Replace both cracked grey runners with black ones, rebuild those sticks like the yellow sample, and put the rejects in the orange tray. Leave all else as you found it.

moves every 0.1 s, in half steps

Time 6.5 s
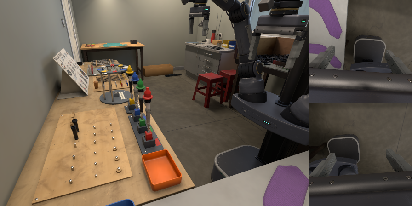C527 R563517491500600500463500593110e628490520 L591529377500600500463500593110e666492384

R502498501 L502498501
R502500501 L502500501
Re501494503 Le503494499
Re505486504 Le505486497
Re507480504 Le505480497
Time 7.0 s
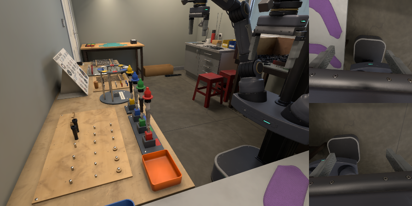C527 R562517491500600500463500593110e629489520 L591529377500600500463500593110e667491384

Re506476506 Le505476497
Re508470509 Le507470498
Re510464507 Le508464496
Re510462507 Le508462496
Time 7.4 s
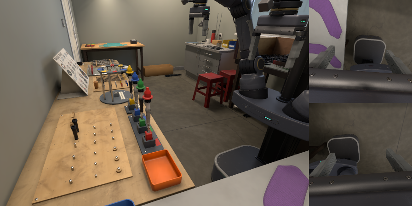C527 R563517491500600500463500593110e630483522 L591529377500600500463500593110e668485384

Re508458507 Le506460495
R502500501e508458507 Le506458495
Re506456506 Le506456495
Re506456506 Le503456497
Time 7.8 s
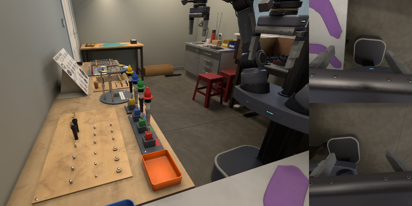C527 R563518491500600500463500593110e632474524 L591529377500600500463500593110e669476383

Re505456504 Le501458496
Re503458503 Le499458496
Re503460503 Le499460497
Re501464503 Le499464497
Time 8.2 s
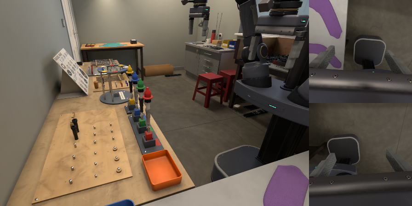C527 R562518491500600500463500593110e633464524 L591529377500600500463500593110e670467382

Re499468502 Le499470497
Re500472500 Le496474499
R503496499e500478500 Le498478499
Re500484500
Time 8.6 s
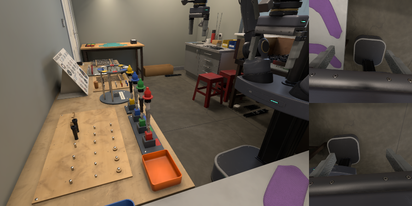C527 R562518491500600500463500593110e633458525 L591529377500600500463500593110e669461382

L503496499
hold
hold
hold
hold
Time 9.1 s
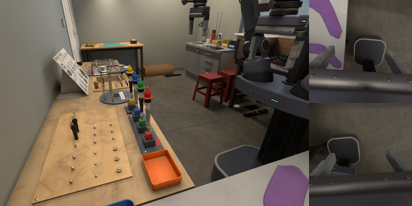C527 R563517491500600500463500593110e633457525 L591529377500600500463500593110e669460382

B504500500
B512499499
L500500500 B522497498
B531496497
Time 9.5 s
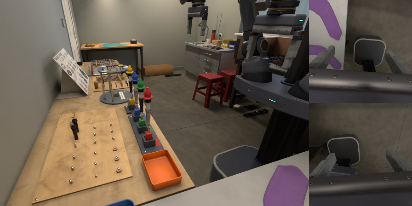C527 R559517490500600500463500593110e629457523 L587529376500600500463500593110e664460380

R498500501 B539496497
B547495497
B554494496
B559493495
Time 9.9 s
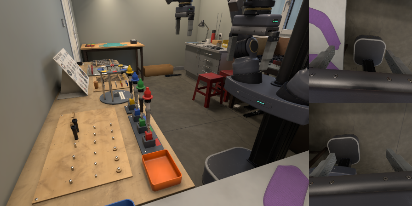C527 R540517486500600500464500593110e611457519 L567529372500600500464500593110e645460375

B563492495
B567492495
B570492494
B570492494
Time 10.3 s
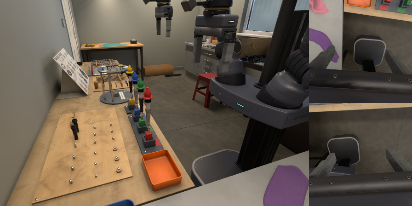C527 R513517481500600500466500594110e584457513 L538529367500600500466500594110e616460369

B570492495
B569492495
B566492495
B563493495
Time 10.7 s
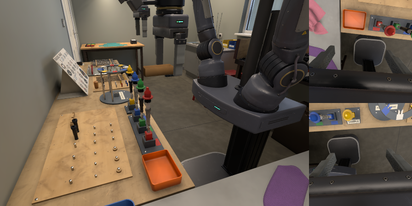C527 R488517477500600500467500594110e557457507 L512529362500600500467500594110e586460363

B556494495
B550494496
B543495497
B535496497
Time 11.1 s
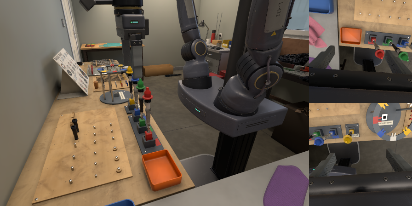C527 R464517473500600500468500595110e537457503 L486529358500600500468500595110e564460358

B526497498
B516498499
hold
hold
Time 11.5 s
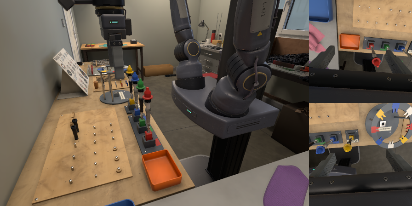C527 R456517472500600500469500595110e529457502 L478529357500600500469500595110e556460357

hold
hold
hold
hold
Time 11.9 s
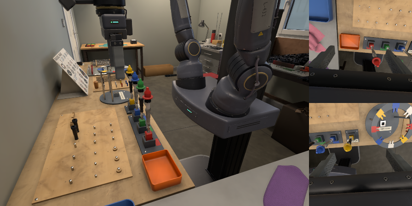C527 R457517472500600500469500595110e529457502 L479529357500600500469500595110e556460357

hold
hold
R514508485500504500500 L513504514500506500500
R525518465500510500500 L523510530500514500500
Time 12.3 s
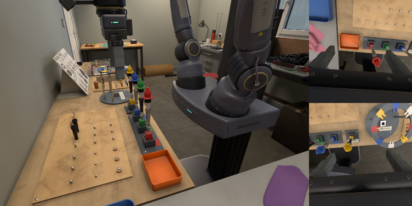C527 R457517472500600500469500595110e530457502 L479529357500600500469500595110e557460357

R539528444500518500500 L538516548500522500500
R550536430500522500500 L549522561500526500500
R556542423500524500500 L555526569500530500500
R556542421500524502500 L557526572500532500500
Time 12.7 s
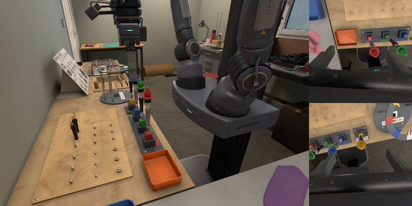C527 R467526457500600500484500599110e531457501 L488534370500600500488500599110e564458358

R554542421500524502500 L553528569502532500500
R555544419498524500460 L550530566502530500460
R553544425498524500460 L538530548500522500460
R550544430500522500460 L523528530500518500460
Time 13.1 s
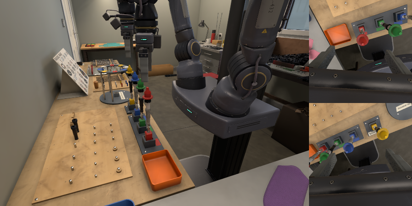C527 R478535441500600500502500600100e528457497 L498540383500600500509500600102e568456359

R540542446500518500460 L511518513500530500460
R527536463498514500460 L503506503500546500460
R514520485498508500466 L502498500500566500465
R505506497 L502498500500582500500
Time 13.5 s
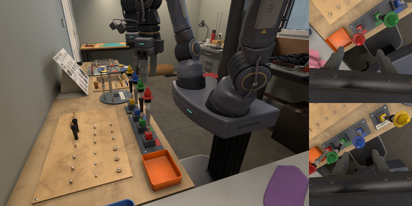C527 R484543432500600500512500599043e525457493 L499543385500600500541500591066e568457358

L502498500500590500500
L502500500500592500500
L502498500500592500500
L502498500500590500500
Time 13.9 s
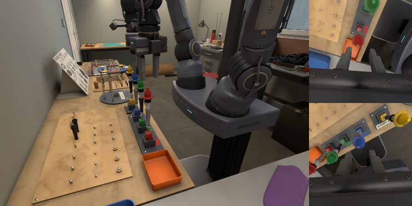C527 R484543432500600500512500599037e525457493 L499543385500600500589500546038e567457356

L502498500500574500500
L502500500500556500500
L502500500500532500500
hold
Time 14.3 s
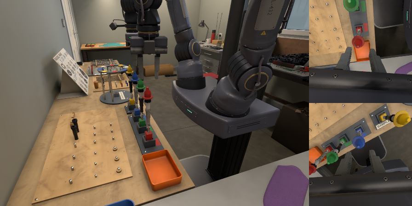C527 R484543432500600500512500599037e525457493 L499543385500600500600500505038e567458355

hold
hold
hold
L504498501
R504498501
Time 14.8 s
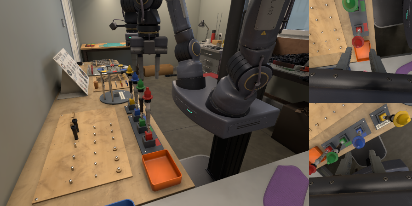C527 R484543432500600500512500599037e525457493 L499543385500600500600500505038e567458355

L504498501
hold
L502498500
hold
R499508498 L498508500
R493524494 L491524496
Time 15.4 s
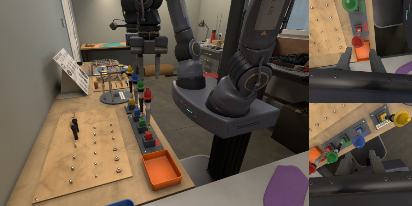C527 R484543432500600500512500599037e525457493 L499543385500600500600500505038e567458355

R491546494 L489544493
R495562497 L495562497
R500560500 L500560500
R501544502 L502544500
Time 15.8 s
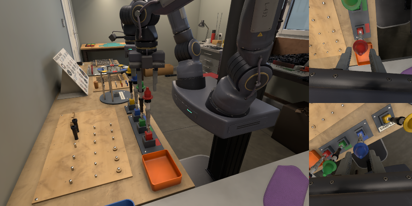C527 R482555431500600500512500599037e519458489 L497555384500600500600500505038e560459355

R502524500500510502500 L502524500500510500500
R502508500500530500500 L502508500500530500500
R502500500500552500500 L502500500500552500500
R502498500500572500500 L502498500500572500500
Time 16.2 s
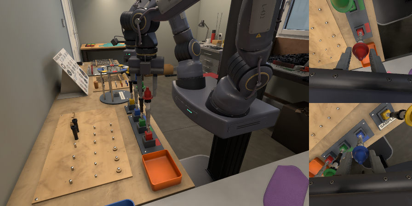C527 R482558431500600500532500595037e518458487 L497558384500600500599500485038e558460354

R502498500500582502500 L502498500500582500500
R502498500500586502500 L502500500500586500500
R502498500500578500500 L502500500500578500500
R502498500500564500500 L502498500500564500500
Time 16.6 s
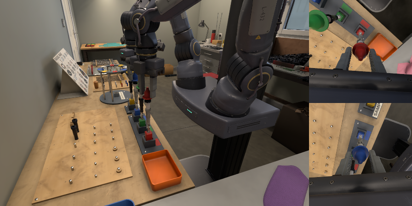C527 R482558431500600500580500560037e520457485 L497558384501600500573499432038e558462351

R502500500500540500500 L502498500502540500500
R502500500500518500500 L501498502501518502500
hold
hold
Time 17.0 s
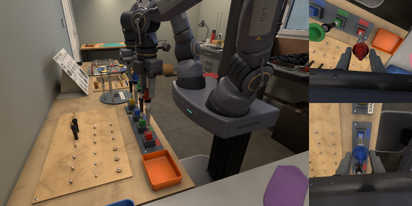C527 R482558431500600500590500544037e521457485 L497558384500600500559501419038e558462350

R502498500500498500478 L502500500500498500477
hold
hold
hold
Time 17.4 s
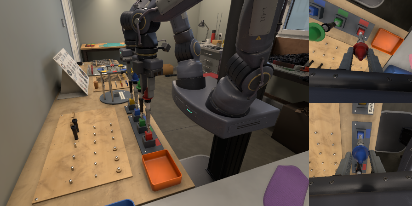C527 R482558431500600500590500544035e521457485 L497558384500600500559501420024e558462350

hold
hold
hold
hold
R502500500500488500500 L504498501500488500500
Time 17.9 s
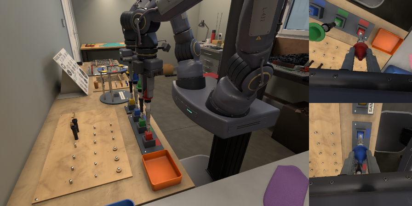C527 R482558431500600500589500545024e521457485 L497558384500600500560501420024e558462350

R502500500500464500500 L504498501500466500500
R502500500500436500500 L502498500500436500500
R502498500500412500500 L502498500500412498500
R502498500500400500500 L502498500500400498500
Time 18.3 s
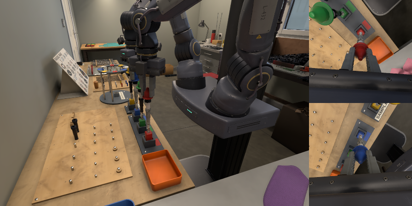C527 R482558431500600500557500582024e520458486 L497558384500600501591501458024e558461352

R502498500500394500500 L502498500499394498500
R502498500500392500500 L502498500498392500500
R502498500500392500500 L502498500500392500500
R502498500500394500500 L502498500500392500500
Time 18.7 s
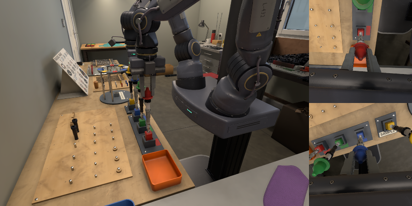C527 R482558431500600500482500598024e518459488 L497558384499600500594500535024e559459356

R502498500500394500500 L502498500500394500500
R502498500500394500500 L502498500500396498500
R502498500500396500500 L502498500500396498500
R502498500500396500500 L502498500500396500500
